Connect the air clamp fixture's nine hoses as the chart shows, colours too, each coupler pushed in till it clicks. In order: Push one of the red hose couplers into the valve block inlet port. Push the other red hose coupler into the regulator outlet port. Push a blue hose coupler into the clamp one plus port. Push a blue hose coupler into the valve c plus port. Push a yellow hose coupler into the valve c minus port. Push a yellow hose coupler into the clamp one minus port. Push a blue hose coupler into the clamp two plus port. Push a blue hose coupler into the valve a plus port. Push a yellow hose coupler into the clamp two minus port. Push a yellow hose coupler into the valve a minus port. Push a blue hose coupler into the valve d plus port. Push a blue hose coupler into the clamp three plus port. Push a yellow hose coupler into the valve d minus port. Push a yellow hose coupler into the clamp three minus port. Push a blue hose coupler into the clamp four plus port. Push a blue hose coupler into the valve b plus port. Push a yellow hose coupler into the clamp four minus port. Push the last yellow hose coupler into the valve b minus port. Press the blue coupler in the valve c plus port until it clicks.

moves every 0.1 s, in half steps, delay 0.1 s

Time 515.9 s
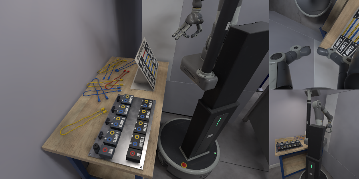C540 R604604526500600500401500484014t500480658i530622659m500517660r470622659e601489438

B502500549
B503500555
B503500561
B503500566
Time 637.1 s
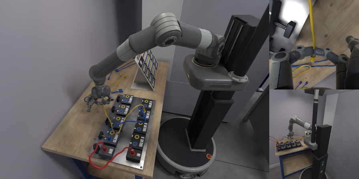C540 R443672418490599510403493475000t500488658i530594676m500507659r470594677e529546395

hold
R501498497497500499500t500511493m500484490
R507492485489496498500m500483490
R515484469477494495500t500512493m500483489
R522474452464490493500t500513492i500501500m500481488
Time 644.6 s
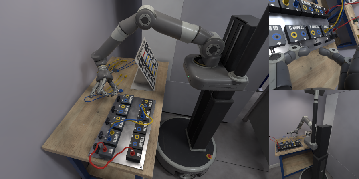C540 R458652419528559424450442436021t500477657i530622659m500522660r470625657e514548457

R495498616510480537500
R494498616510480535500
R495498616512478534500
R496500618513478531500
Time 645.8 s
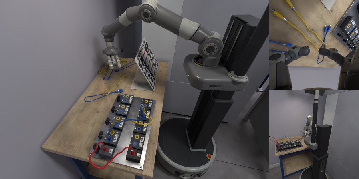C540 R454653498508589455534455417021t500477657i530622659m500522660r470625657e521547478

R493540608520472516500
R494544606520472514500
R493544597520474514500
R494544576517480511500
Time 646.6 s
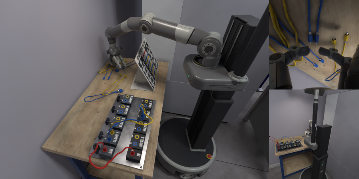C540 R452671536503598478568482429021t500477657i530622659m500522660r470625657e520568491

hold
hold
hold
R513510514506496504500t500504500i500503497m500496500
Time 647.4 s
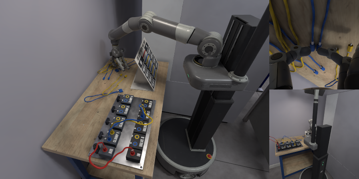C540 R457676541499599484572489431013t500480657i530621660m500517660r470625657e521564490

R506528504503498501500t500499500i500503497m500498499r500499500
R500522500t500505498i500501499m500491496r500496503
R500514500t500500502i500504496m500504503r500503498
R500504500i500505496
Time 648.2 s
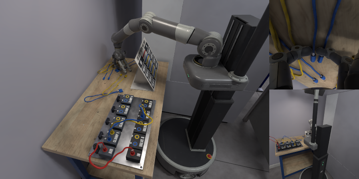C540 R459683543497599486573493432009t500482658i530624658m500515660r470625657e520566490

Rt500504500m500496500
Rt500505500m500495500
Rt500505500
Rt500504500m500495500
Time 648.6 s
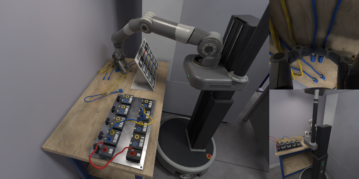C540 R459683543497599486573493432003t500486658i530625657m500512660r470625657e520566490

Rt500504500m500495500
Rt500504500m500495500
Rt500505500m500494500
Rt500504497i500499501m500494496r500499501
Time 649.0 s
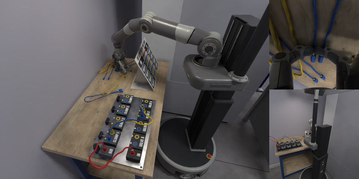C540 R459683543497599486573493432000t500488659i530625657m500509661r470625657e520566490

Rt500511493i500496503m500483489r500496503
R500496500t500517487i500493506m500473480r500493506
R500488500t500519486i500493506m500471478r500492506
R500480500i500492506r500492506
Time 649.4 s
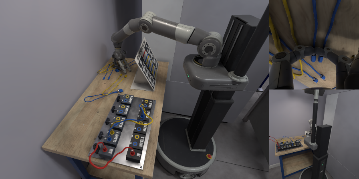C540 R459682543497599486573493432000t500488659i530620661m500509661r470620661e520565490

R500474500i500492506r500492506
R502468499i500492506r500492505e506474500
R500462500i500492505r500492505e508472499
R500466500i500492505r500492505e506478498
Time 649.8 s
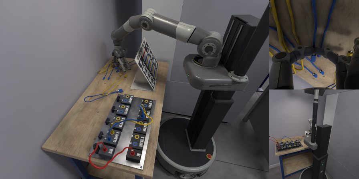C540 R459676543497599486573493432000t500488659i530611668m500508661r470610668e521561490

R500478500i500495503r500492505
R500488500i500494503r500492505
Rr500493504
Ri500496502
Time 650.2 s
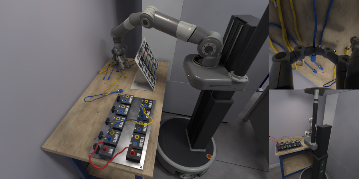C540 R459672543497599486573493432000t500488659i530602673m500508661r470601674e522558489

Ri500496502
R498500494500502500500i500496502
R495494474495510498500r500499500
R492484446490518495500i500497501
R487476418485526493500r500499500
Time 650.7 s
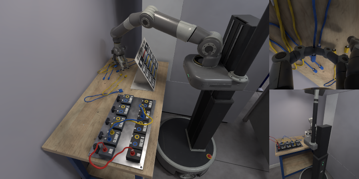C540 R459671541497599485571491430000t500488659i530597675m500508661r470597676e522557488

R484472398480534490500i500498501r500498501
R484470391476536487500i500499500
R483470389476536485500
R482470388476534481500e499484477
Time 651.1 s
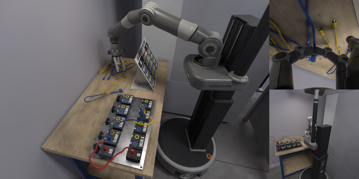C540 R455665520499596472551477417000t500488659i530595676m500508661r470595676e520551481

R481470384478534478500e497488480
R481470384477534476500
R482470386477532476500
R484470387478530474500
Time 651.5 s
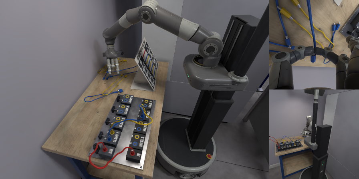C540 R452659494503590457522457413000t500488659i530594676m500508661r470595677e520547475

R487472384479530471500
R494478384481528469500
R504482382482526466500
R513488385484526465500
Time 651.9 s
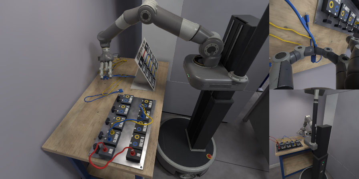C540 R449653472509583444495445417000t500488659i530594676m500508661r470595677e518546469

R520490385483524463500
R526492385485522463500
R528496385487520462500e494500477
R527494383488518460500e492506477
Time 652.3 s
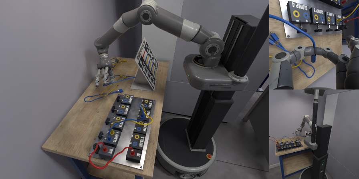C540 R453650442519570432460442429000t500488659i530594676m500508661r470595677e517545462

R526494385490518459500e490510478
R526496385492516458500e490512472
R528496385493514456500
R528494385495512455500
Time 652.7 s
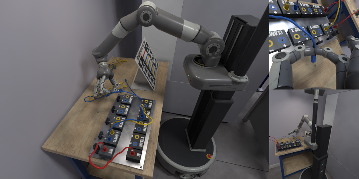C540 R460649416529558424435454440000t500489659i530594676m500509661r470595677e515546456

R526494385497510454500
R527496387498508456500
R524500392498508458500
R524510411499506466500
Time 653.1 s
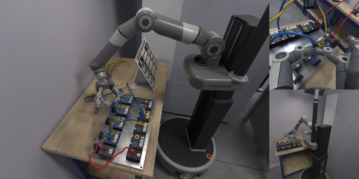C540 R466647390540544420418479447000t500489659i530594676m500509661r470595677e512551447

R521522431500504477500
R513530457500502487500
R511532475
R505524490
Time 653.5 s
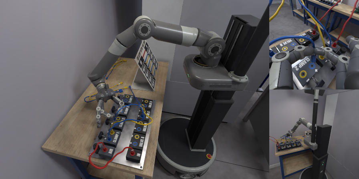C540 R471651374546536419414495449000t500489659i530594676m500509661r470595677e510559441

R503514497
R502506499
hold
hold
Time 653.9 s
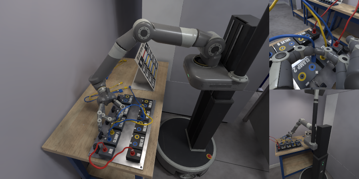C540 R471655373546536419414495449000t500489659i530594676m500509661r470595677e509561440

hold
R499506504
R499512509
R499514509
R498514507
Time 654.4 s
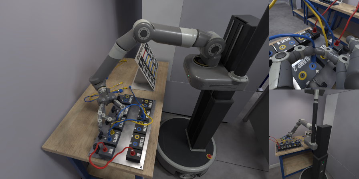C540 R471656374546536419414495449000t500489659i530594676m500509661r470595677e509562441

R499512504
R501510502
R501508502
R500508500
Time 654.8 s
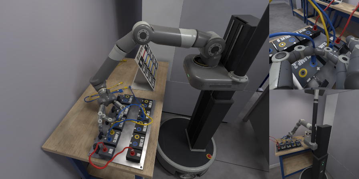C540 R471659375546536419414495449000t500489659i530594676m500509661r470595677e509564441

R500506500
R500506500
R496504506
R489504512
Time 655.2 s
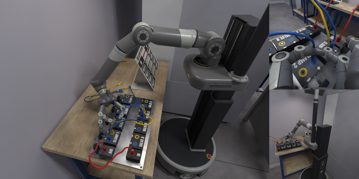C540 R471661375546536419414495449000t500489659i530594676m500509661r470595677e508566441

R486504515
R488508515
R491512510
R498516505
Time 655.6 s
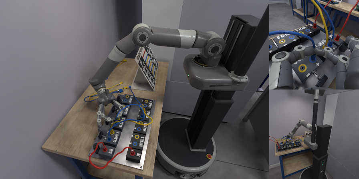C540 R469661377546536419414495449000t500489659i530594676m500509661r470595677e508568442

R501520502
R501522502t500518487
hold
hold
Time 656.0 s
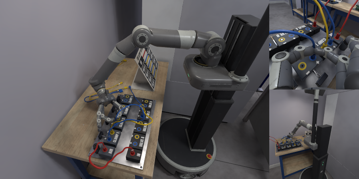C540 R468662377546536419414494449000t500489659i530594676m500509661r470595677e508570443

hold
R502516499t500516488i500503499m500475481r500503498
Rt500505494i500513493m500489490r500514492
Rt500493498i500522487m500506497r500517491
Rt500488501i500519488m500512499r500522486
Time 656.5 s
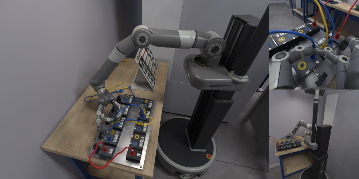C540 R468662377546536419414494449000t500488658i530598674m500509661r470599674e508570443

Rt500487502i500515490m500513501r500517488
Rt500487503i500510492r500512490
Rt500487503i500508494m500503500r500507494
Rt500488504
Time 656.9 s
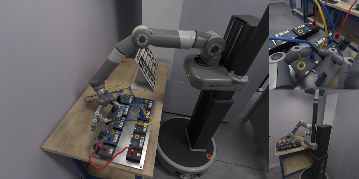C540 R468662377546536419414494449016t500482655i530620661m500521660r470621660e508570442

Rt500498501m500499500
Rt500503500
hold
Rt500503500
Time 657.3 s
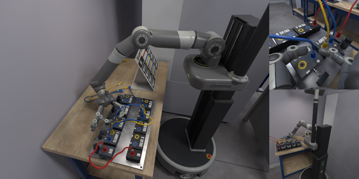C540 R468664377546536419414495449024t500473658i530625657m500521660r470625657e507571442

Rt500502500
R499496503
R496494508
R493490515
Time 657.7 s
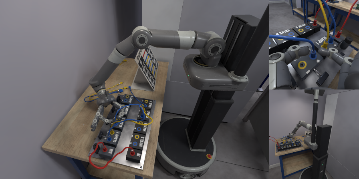C540 R468664378546536419414495449021t500476658i530625657m500521660r470625657e507571443

R488484525
R481476536
R473472545
R473470552500498500500
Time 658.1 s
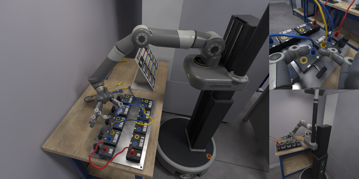C540 R465660383546536419414495449021t500476658i530625657m500521660r470625657e508570446

R478472554503492501500
R487476553506484504500
R499482551509472507500
R510490547512464511500e495518480
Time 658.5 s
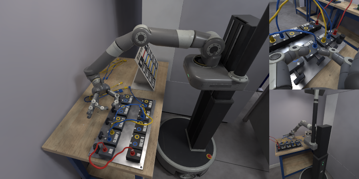C540 R461654395550539423417495444021t500477658i530625657m500521660r470625657e508571451

R514492542510462511500e498512458
R517492537510462511500e499506454
R518494540511458513500
R520494546512454515500
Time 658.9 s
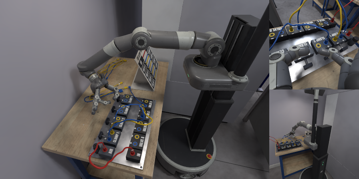C540 R464652405565550442436494423021t500477658i530625657m500521660r470625657e507573444

R523496549510452518500
R523496547508452518500
R523496547507452519500
R523496549505452521500
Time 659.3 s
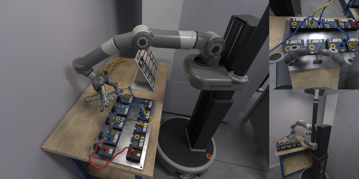C540 R468652417572562470467493406021t500477658i530625657m500521660r470625657e508568437

R526498550503452522500
R526498550503452522500
R524496551501452521500
R523496554499452522500
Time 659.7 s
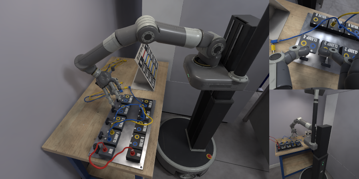C540 R473651427569572494498493400021t500477658i530625657m500521660r470625657e513554424

R525498555497450522500e545424464
R525500553495450521500e546426474
R524506551492452520500
R523512547490452520500e545442478
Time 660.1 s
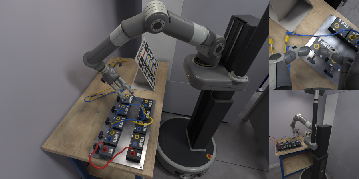C540 R478651441553583516539493408021t500477658i530625657m500521660r470625657e522538416

R522520545488452519500e543456470
R523526543487452517500e535470467
R521532543486454515500e527478474
R519536544484454516500e521482487
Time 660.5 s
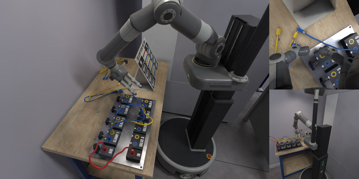C540 R483656451534591523570492429021t500477658i530625657m500521660r470625657e531529411

R519536542484454514500e512486498
R521536542485458512500e503492508
R516540533488466508500e494500513
R510540524491476505500e486506520
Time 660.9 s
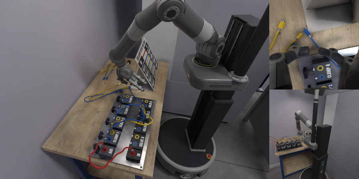C540 R487664460518596520591492458021t500477658i530625657m500521660r470625657e533526410

R505532513494486502500e487508517
R501522504
R502512499
hold
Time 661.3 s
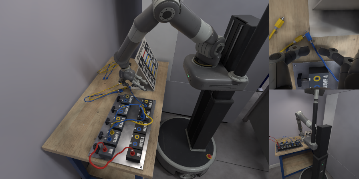C540 R488672464513598518595492470021t500477658i530625657m500521660r470625657e530528414

R500500500
hold
hold
hold
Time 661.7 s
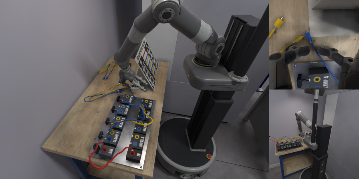C540 R488672463513598518595493470021t500477658i530625657m500521660r470625657e530529414

R503514501501496502500
R503530501501490502500t500504498i500498501m500493497r500497503
R503534501500492500500t500503500i500500499m500497500r500499500
R501530502500496500500t500504498i500499501m500493497r500498501
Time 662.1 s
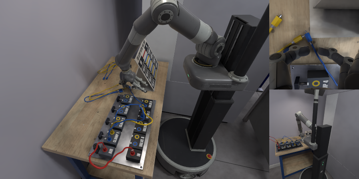C540 R488676464512598519596493474016t500478657i530623658m500518659r470624658e529530414

R501524502t500510495i500495504m500485492r500496503
R500518500t500501500i500501500m500498500r500503497
R499512498t500504499i500496503m500495499r500503497
R500508500t500496503i500504497m500509506r500510491
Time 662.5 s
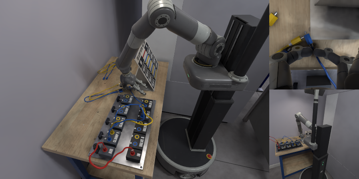C540 R488681464512598519597493475003t500484655i530622659m500510656r470617663e526534414

hold
hold
Rt500496502r500505496
R500502500t500497502r500504496
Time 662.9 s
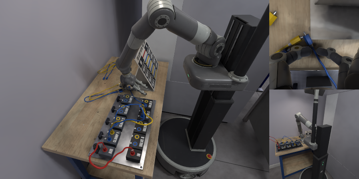C540 R488682464512598519597493475011t500482657i530624658m500516660r470623659e525534414

Rt500497502m500501500r500502498
hold
Rt500501500
Rt500505500m500496500
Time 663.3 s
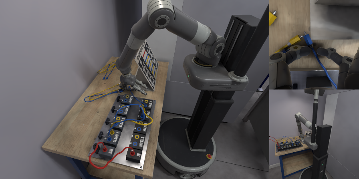C540 R488682464512598519597493475015t500479659i530624658m500517660r470625656e525535414

Rt500506499m500495500
Rt500506500m500495500
Rm500495500
Rt500499500m500495500
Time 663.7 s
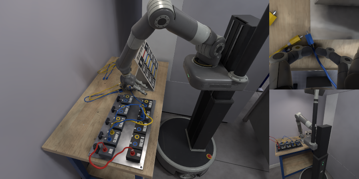C540 R488682464512598519597493475006t500484658i530624658m500513660r470625656e525535414

Rm500494499
Rm500494499
Rm500494499
Rm500494499
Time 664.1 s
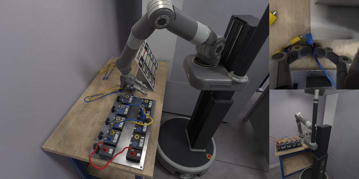C540 R488682464512598519597493475004t500482659i530624658m500509661r470625656e525535414

Rt500504498m500496497r500499501
Rt500510495i500497502m500487492r500494505
Rt500512494i500492506m500485490r500493506
Rt500508496i500491508m500490494r500493506
